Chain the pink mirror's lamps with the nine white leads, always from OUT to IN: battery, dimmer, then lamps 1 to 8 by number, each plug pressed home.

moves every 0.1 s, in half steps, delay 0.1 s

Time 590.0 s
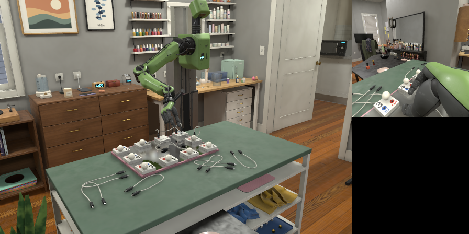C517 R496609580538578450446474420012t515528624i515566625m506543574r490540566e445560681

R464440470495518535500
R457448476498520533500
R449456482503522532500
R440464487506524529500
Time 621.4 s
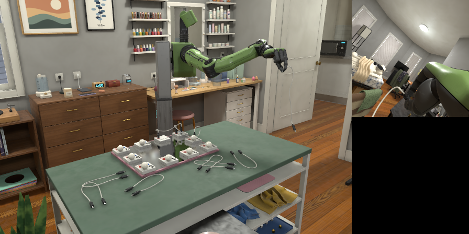C517 R623542578510577437513436424000t513537624i516559625m507544565r490542558e548550649

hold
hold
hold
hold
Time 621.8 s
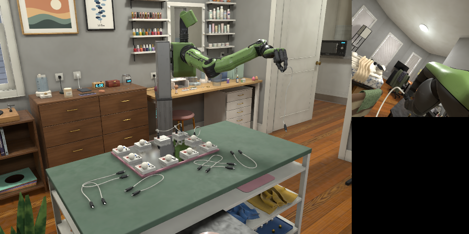C517 R623542578510577437513436424000t513537624i516559625m507544565r490542558e548550649

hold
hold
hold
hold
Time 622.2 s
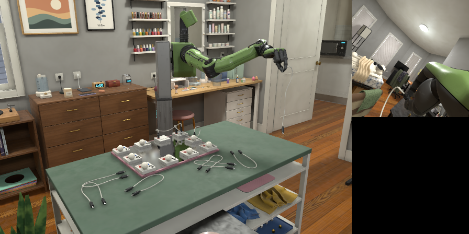C517 R623542578510577437513436424000t513537624i516559625m507544565r490542558e548550649

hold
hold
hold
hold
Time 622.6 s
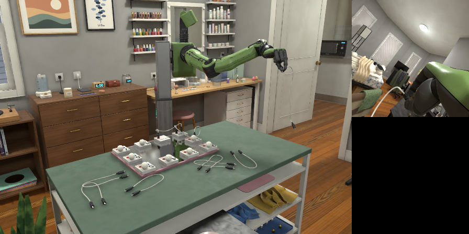C517 R623542578510577437513436424000t513537624i516559625m507544565r490542558e548550649

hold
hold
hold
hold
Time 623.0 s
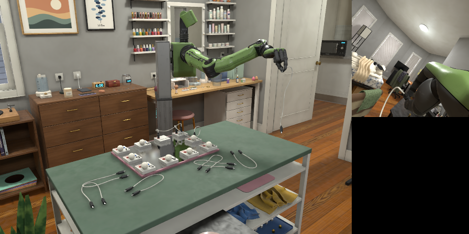C517 R623542578510577437513436424000t513537624i516559625m507544565r490542558e548550649

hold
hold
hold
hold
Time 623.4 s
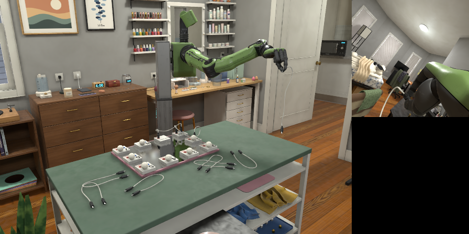C517 R623542578510577437513436424000t513537624i516559625m507544565r490542558e548550649

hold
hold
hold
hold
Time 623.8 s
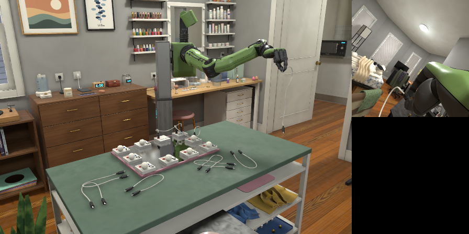C517 R623542578510577437513436424000t513537624i516559625m507544565r490542558e548550649

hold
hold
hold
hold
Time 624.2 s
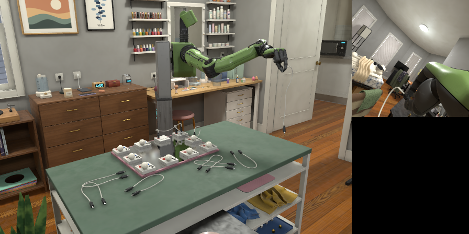C517 R623542578510577437513436424000t513537624i516559625m507544565r490542558e548550649

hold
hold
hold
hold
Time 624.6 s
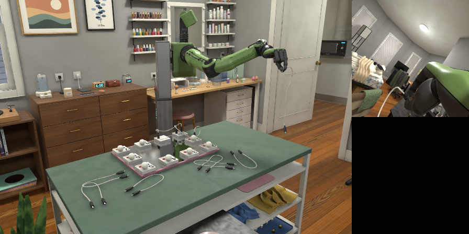C517 R623542578510577437513436424000t513537624i516559625m507544565r490542558e548550649

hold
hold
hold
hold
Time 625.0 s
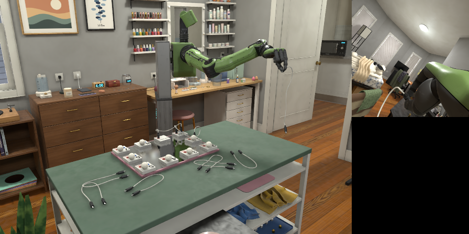C517 R622542578510577437513436424000t513537624i516559625m507544565r490542558e548550649

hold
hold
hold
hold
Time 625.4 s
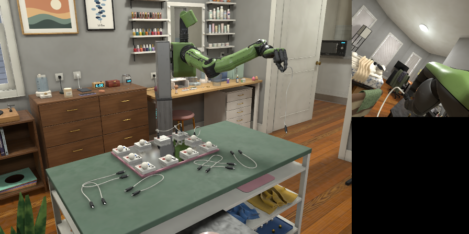C517 R622542578510577437513436424000t513537624i516559625m507544565r490542558e548550649

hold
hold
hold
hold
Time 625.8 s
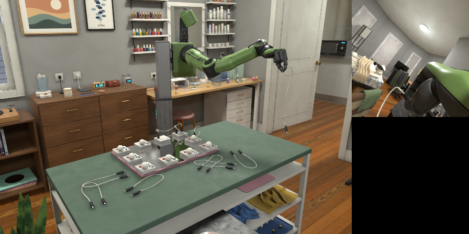C517 R623542578510577437513436424000t513537624i516559625m507544565r490542558e548550649

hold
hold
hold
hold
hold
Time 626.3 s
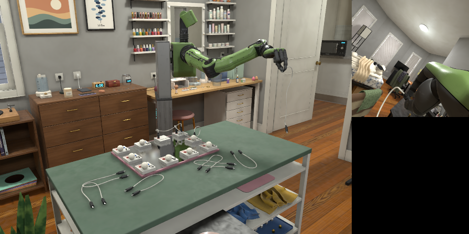C517 R623542578510577437513436424000t513537624i516559625m507544565r490542558e548550649

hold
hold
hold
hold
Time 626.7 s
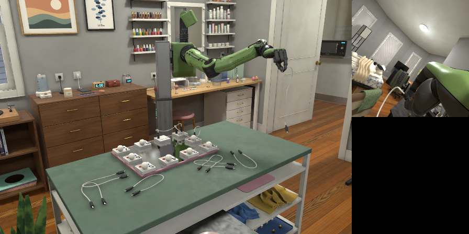C517 R623542578510577437513436424000t513537624i516559625m507544565r490542558e548550649

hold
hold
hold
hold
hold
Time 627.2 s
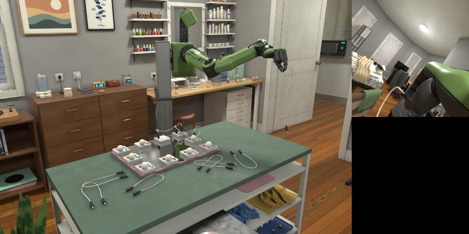C517 R623542578510577437513436424000t513537624i516559625m507544565r490542558e548550649

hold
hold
R500510503503500503500
R499522508504502507500
R499536511506502513500
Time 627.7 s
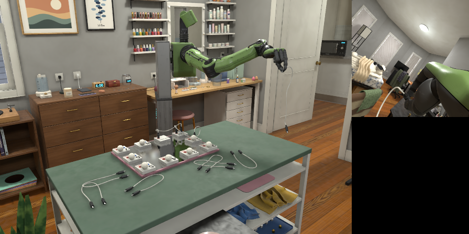C517 R622543578510577437513436424000t513537624i516559625m507544565r490542558e548550649

R499544514508502516500
R496560517512502521500
R494572521513504525500
R485584520516506531500
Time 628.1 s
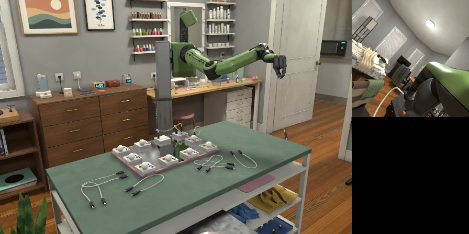C517 R622552581500581442519443420000t513537624i516559625m507544565r490542558e550553650

R476588518517506533500
R467586514518508534500
R459582510518510534500
R452576508517512536500
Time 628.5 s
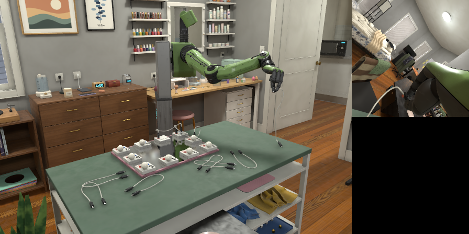C517 R617570585479585452526458413000t513537624i516559625m507544565r490542558e552559652

R448574507517512536500
R444566505517512536500
R440564506518514534500
R435560507517516533500
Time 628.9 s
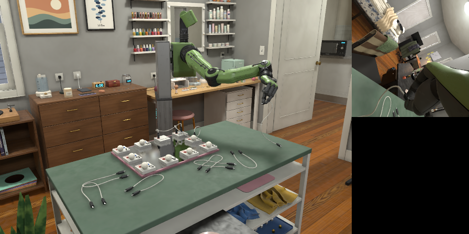C517 R606585587455582465527475407000t513537624i516559625m507544565r490542558e552564653

R433560506517516533500
R428562507515516534500
R424566509514518533500
R420568507513520531500
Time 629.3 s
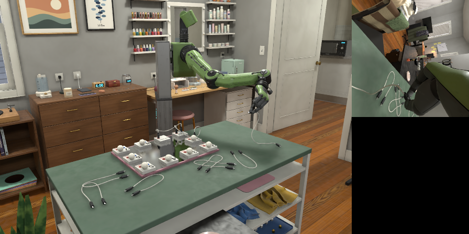C517 R591598588433572480521493402000t513537624i516559625m507544565r490542558e551567654

R417572506513520528500
R415572508508522525500
R415572508502522522500
R415572508497524515500
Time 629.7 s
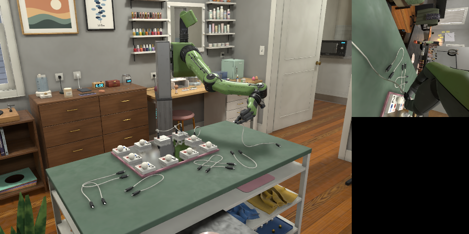C517 R574612591419558497507504400000t513537624i516559625m507544565r490542558e549572656

R418576511492524509500
R429580512487522503500
R442584514485516497500
R459570513485510494500
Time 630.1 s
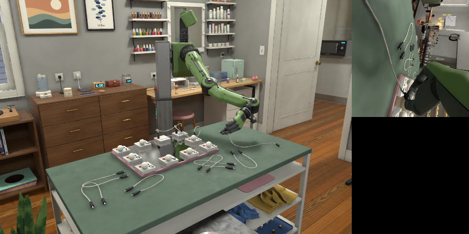C517 R557628593415552508490499401000t513537624i516559625m507544565r490542558e546579658

R474550509488506495500
R488526505
R496508501
hold
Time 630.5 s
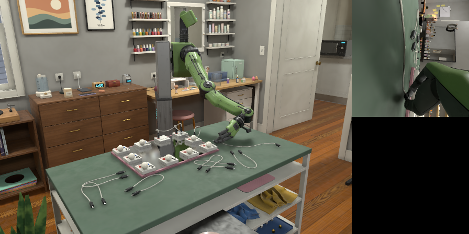C517 R551639595417555508484491402000t513537624i516559625m507544565r490542558e544584660

hold
R500502500
R500504500t500503499i500496499
R501504502t500501500i500499500
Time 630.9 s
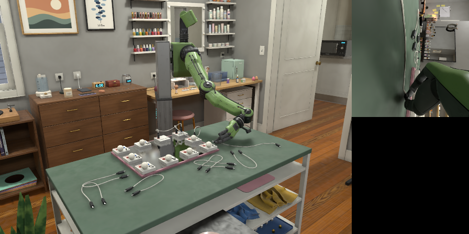C517 R551639595417555508485491402000t513537624i516559625m507544565r490542558e544584660

Rt500499500i500501500
Rt500498500i500503500
Rt500496500i500504500
R500500500t501495500i500505500
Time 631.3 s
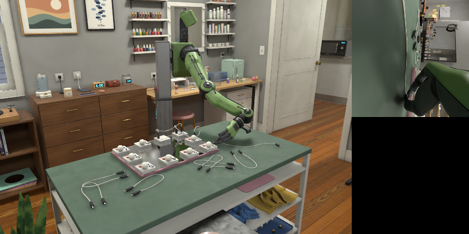C517 R551640595417555508485491402002t513536624i516561625m507544566r490542558e544584661

Rt501494500i499503500m500500502r500499503
Ri499502500r500499505
Rt501497501m500498505r500499505
Rr500499504
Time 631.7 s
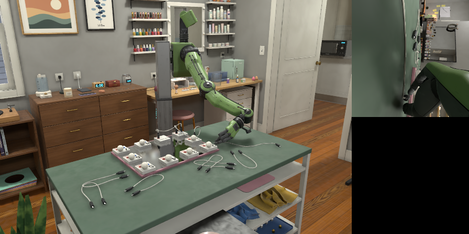C517 R551640595417555508485491402010t514529624i515565625m507544567r490541562e544584661

R500496500m499499504
R500472500498504504500r500500502
R502450499498506507500m500500502
R502444499498506510500m500501502
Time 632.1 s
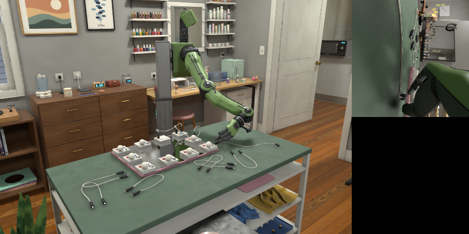C517 R551636595416554509483490402011t515528625i515566625m506542572r490540566e544583660

R500456500499504508500
R498476501
Rm500501501
hold
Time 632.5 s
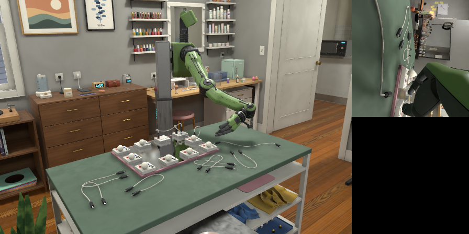C517 R551629595414550511482489402011t515528625i515566625m506543574r490540566e543580658

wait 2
R500498500
R500488500e500490500
R500472500e500474500
R500456503e500460500
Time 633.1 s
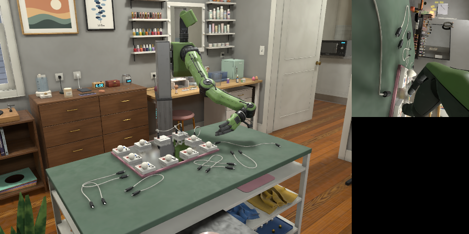C517 R551627595414550511481489402011t515528625i515566625m506544574r490540566e543580658

R500450503e500452500
R498452501e500452500
R498464501e501460502
R498480501
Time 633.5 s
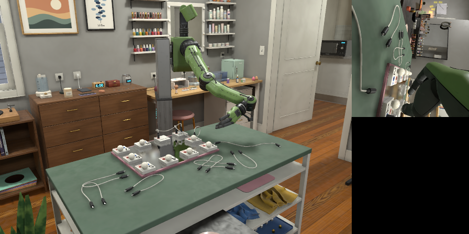C517 R551617595414550511481489402011t515528625i515566625m506544574r490540566e543570658

hold
hold
hold
hold
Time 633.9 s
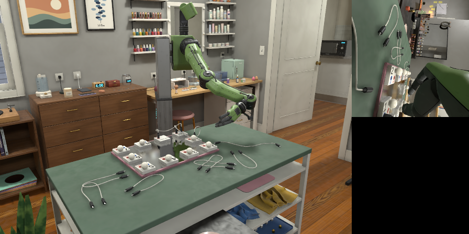C517 R551616595414550511481489402011t515528625i515566625m506544574r490540566e543568658

R505506496496486501500
R506514492491470502500
R508520494490462503500
R505522496491462502500
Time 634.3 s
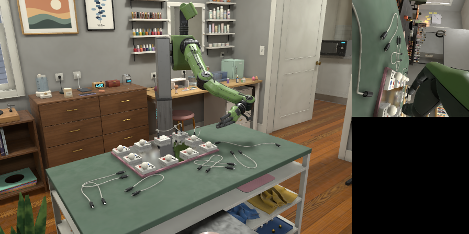C517 R552618594413549497495485401011t515528625i515566625m506544574r490540566e539569658

R504526502494462502500
R501528507498462501500
R499530511501462502500
R499528514503462500500
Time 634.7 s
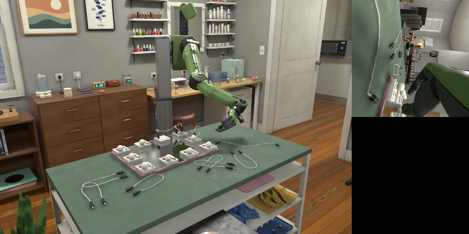C517 R552623593416547472522482404011t515528625i515566625m506544574r490540566e528568656

R497526515504464499500
R497524518506470501500
R497516513504482499500
hold
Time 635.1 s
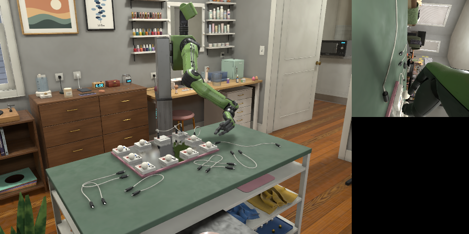C517 R552628596425548454544485411011t515528625i515566625m506544574r490540566e519565654

hold
hold
hold
hold
R499488498497502503500
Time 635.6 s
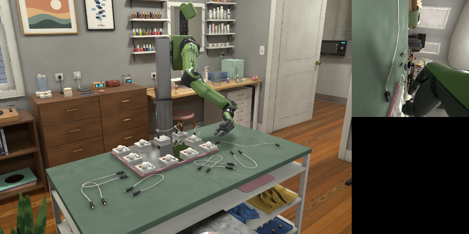C517 R552629596426548454545485412011t515528625i515566625m506544574r490540566e518564653

R499478496495502504500
R497480497495502504500
R493490498497502503500
R493496501498502501500
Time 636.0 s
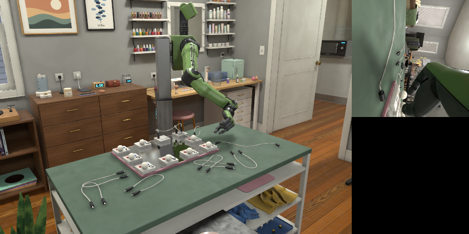C517 R552626595424545453544483412011t515528625i515566625m506544574r490540566e519563653

hold
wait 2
R501498502500498500500
R504498505500496500500
hold
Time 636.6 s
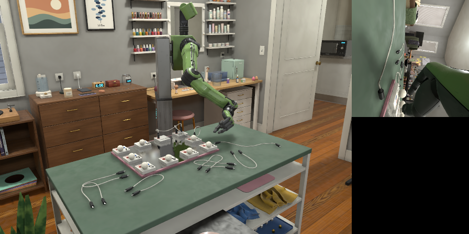C517 R551625595424545453544483412011t515528625i515566625m506544574r490540566e519563653

hold
hold
hold
R498500501
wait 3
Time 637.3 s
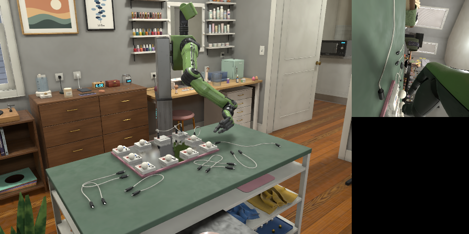C517 R551625596424545452545483412011t515528625i515566625m506544574r490540566e518562652

R500530500509500495500t501503499i500498499
R503558500515498490500t501508498i501493498m500500499r500500499
R501566502518498488500t501502500i500499500m499500500r500499500
R504556502515498490500t500505499i500496499m500500499r500500499
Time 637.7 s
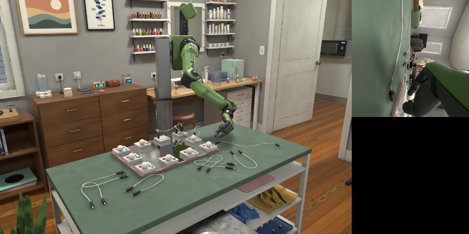C517 R552633596427551455545487412005t515533623i516562624m506544574r490540566e518565654

R501542502511500494500t501508498i501493498m500500497r500500497
R501526502507500496500t501511497i502490497
R501514502t499497501i499504501m500500502r500500502
Rt502500500i500499500m500500502r500500502
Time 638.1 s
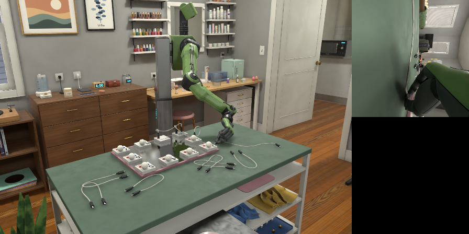C517 R552640596429557459544491411000t514538622i516559624m506544571r490540563e518570657

Rt504504499i501493498m500500498r500501498
Rt505507498i502490497r500500497
Rt505508498m500500497r500500497
Rm500500497r500500497
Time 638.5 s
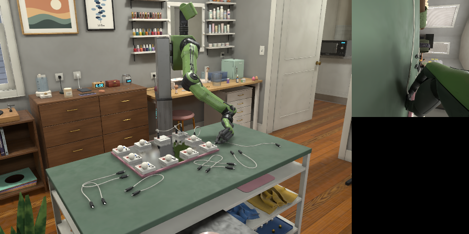C517 R552640596429557459544491411000t513537623i516560624m506544570r490541562e518570657

Rm500500497
Ri501490497m500500497r500501497
hold
Rm500500497r500501497
hold
